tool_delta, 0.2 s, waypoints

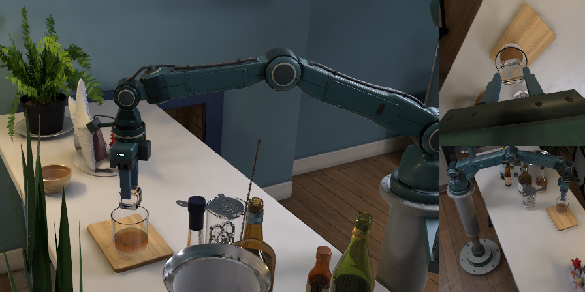R -169 605 1077, 0 100 0, 15 0 99, 43. Camera 776, 2 42 91, 100 -5 0

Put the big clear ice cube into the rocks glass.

R500499539500500499495
